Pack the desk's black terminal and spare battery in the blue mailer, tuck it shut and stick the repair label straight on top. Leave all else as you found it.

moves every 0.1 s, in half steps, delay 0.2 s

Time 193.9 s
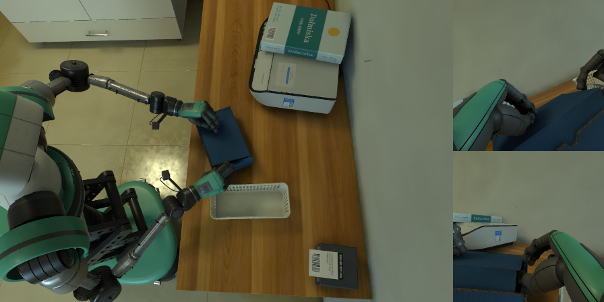C567 R477749343541558571580440503016t519533624i524563625m506564625r490540566l478539559e382755247 L469744377564569467426567498000t515452622i524448626m506449626r490459561l479460555e342723424

R505500490t495496501 L503498494500480504500t500504501i499503499m499502499
R505500488t495496501 L503500494500476504500r500499499
R505496488t495495501 L502498496501478506500i499503499
R507486487496496498500 L496496496499488510500r500500501l500500501
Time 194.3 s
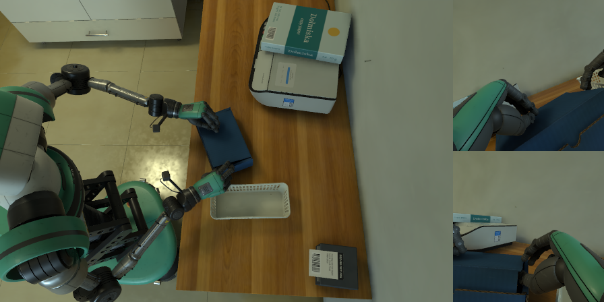C567 R477748342541558571580440503016t517533624i524563625m506564625r490540566l478539559e383755246 L470744376565570472425566492000t515453622i525448626m506449626r490459559l479460554e342727421

R509472487490490495500t496496500 L492496495499496512500t501503500
R511456491485486492500 L492500497499500512500
R511448495481482492500t501501500 L494506497499500510500r500500501
R510446497481480490500t503502500e593440437 L494516497497500506500e499492506
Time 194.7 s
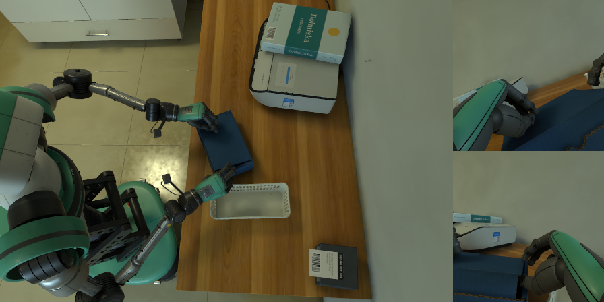C567 R479745339540559570578438508021t512528625i524563625m506564625r490540566l478539559e388753240 L469744376563575478422561484000t516454622i525448626m506449626r490459560l478460554e343729419

R509454495483484492500t503502500 L492528497500500504500t501499500i498507498m499505498l501500501
R504468496488488495500 L492534497500500502500m500505498r500500501
R502482498492494497500 L494538499i498507498l500500501
L498534500t501498500r500501501
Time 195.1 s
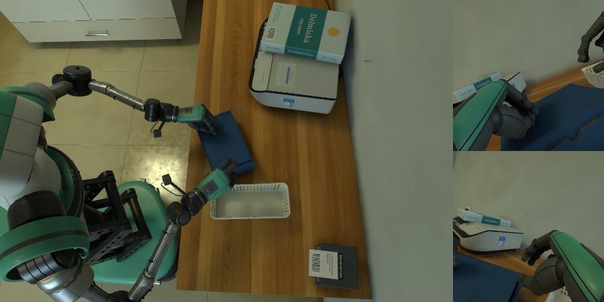C567 R481735338535566566572436526019t514529625i524563625m506564625r490540566l478539559e406742228 L468747375559577478420557483000t516455621i525449626m506449626r490459560l479460555e343727421

R502498500 L498536500i498506498m500505498l500501501
R504502500 Lr500500501
L502528500t500500501i498505498m499506498
L504512500t500501501r500500499l500499499
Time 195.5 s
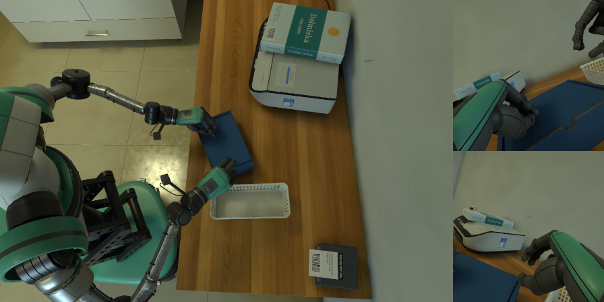C567 R481733338534568565570436530019t515530625i524563625m506564625r490540566l478539559e410739226 L466750375561576478421559484000t515454622i525450626m507447626r490459562l478460556e341729419

L506490505t501498499i498505498m499508497
L507460515497500508500t501497499i498505498l501500500
L503436524497500506500i498503499m500504498r500500501
L501442524500500504500t502494499i499501499m500504498
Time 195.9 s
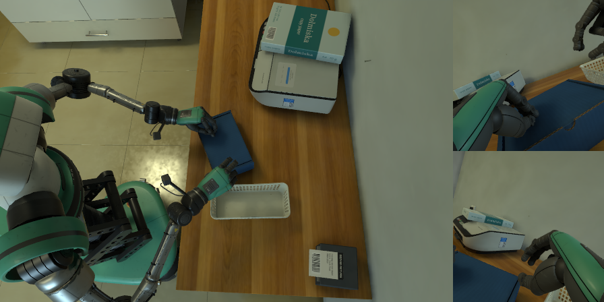C567 R481733338534568565571436530019t515530625i524563625m506564625r490540566l478539559e410739226 L467749375559577478420557484000t514456623i524452625m506449626r490459561l478460555e342728420

L500466520500500504500t502493498i499502499m500504497
L501484510t502492498m499505497r499500499
Lt502493498
Lt502492497i498504498m499506497
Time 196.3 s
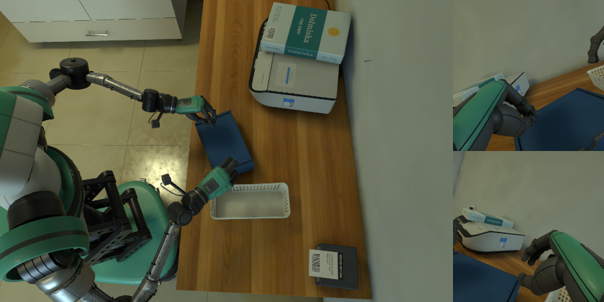C567 R481733338534568565570436530019t515530625i524563625m506564625r490540566l478539559e410739226 L467739380556579477417554483000t514456623i524452625m506449626r491459562l479460556e344720425

Lt501498499i499501499m500503498r500499497l500500498
Lt501501500i500499500m500502499r500499498l500499498
Lr500499499l500499499
R498500500500498500500 Lr500500501
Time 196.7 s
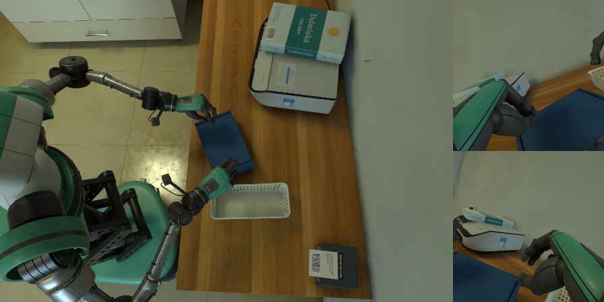C567 R481733338534568565571436530019t515530625i524563625m506564625r490540566l478539559e410739226 L467738380556579477417554483000t514456623i523452625m506449626r490459560l479460555e343720425

hold
Lt501499500
Li501499500
Lt500500499
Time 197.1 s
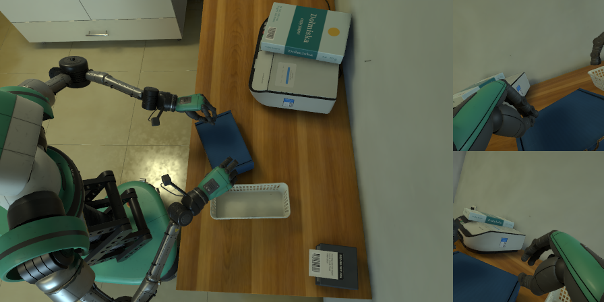C567 R481733338534568565570436531019t515530625i524563625m506564625r490540566l478539559e410738226 L467738380556579477417554483000t514457623i524452625m505449626r490459560l478459554e344720425

Lm500502499
Rt500498500i500504501m500498499
Rt500486502i499517503m499487489
Rt500471501i496531501m499479471 Lm500501499
Rt501465498i493534497m499485462
Rt500472497i494524496m501495469 Li501498500
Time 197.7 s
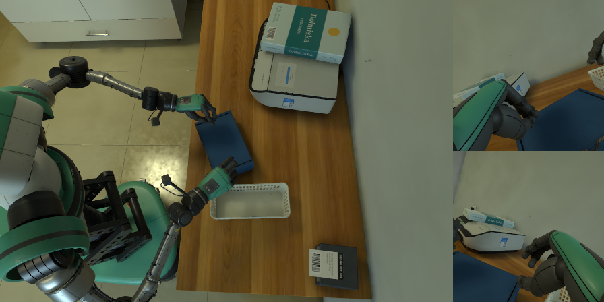C567 R481733338534568565570436531029t515521626i523576628m506554617r490540566l478539559e410738226 L467738380556579477417554483000t514458622i524452625m505450626r490459560l478459554e344720425

Rt500485497i495511497m501499483
Ri498503499m501498493
Rm500500494
hold
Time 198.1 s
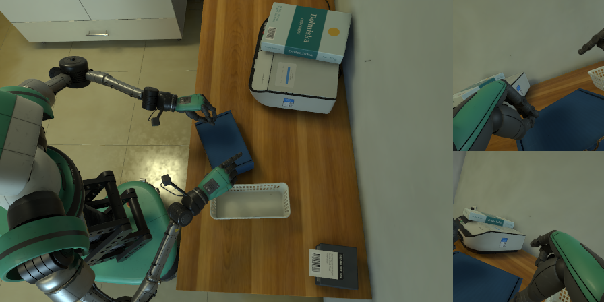C567 R481733338534568565570436531071t515489623i515605624m506543579r490540566l478539559e410738226 L467738380556579477417554483000t514458622i524452625m505449625r490459560l478459554e344720425

R500498498t500507502i500497501 L500500500
R505500490500504498500t500513502i500492502 L507502509498504504500
R512502479498508498500t500515501i500489501 L516502520495508506500
R524504462498514496500t500511500i500487501 L528502539493512509500
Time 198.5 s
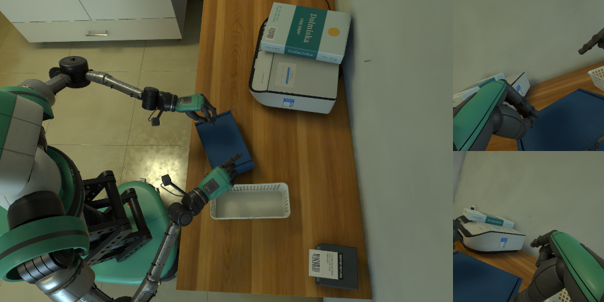C567 R481733337534568565570436531067t515492624i515603624m506544574r490540566l478539559e410738225 L467738380556580476417553483000t514458622i524452625m505449625r490459560l478459554e344720425

R536504445499520494500t500509500i500489500 L535502548491516513500e532428523
R545506430499524494500t500511500i500489500 L532500544491514511500e532430519
R550506423497528494500t500512500i500490500 L521496532493508507500e523452510
R551508421497530494500t500509500i500490500 L510498517e512480503
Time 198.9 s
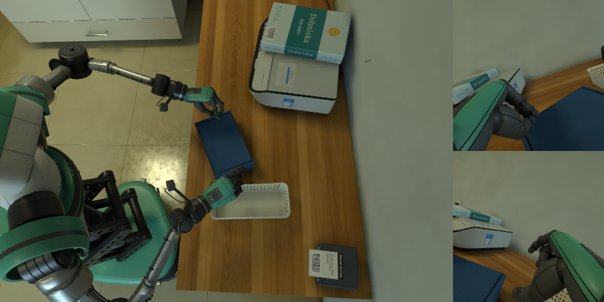C567 R488734328544567560571434523043t515508625i515587626m506544574r490540566l478539559e406739224 L474739388547582467412546489000t514458622i524452625m505449625r490459560l478459554e348710429

R553508421497530492500t500509500i500489500 Le504492500
R553510421497530492500t500505499i500492499m500500499
R553510421497530492500t500498500i500498500m501500500
R553512421497530492500t500501500i499499500m500500501e484520522
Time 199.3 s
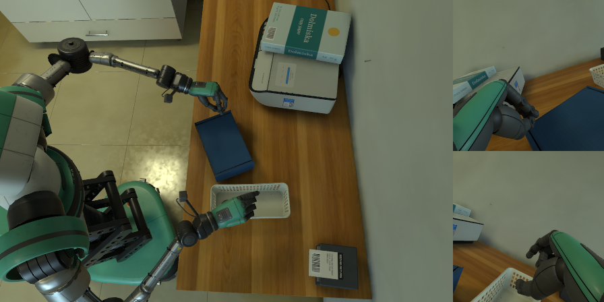C567 R500736310559566547571430509024t515520625i515574626m506543574r490540566l478539559e399742224 L475739391544582464411544490000t514458622i524452625m505449625r490459560l478459554e351704430

R554514421497530492500t501511498i501489498m500500499r500500499l500500499e489518525
R554516423497530494500t500502500i500499500m499500500r500501500l501500500e490522535
R552516423497530494500t500499500
R552520425497528492500m500500501r500500501l500500501
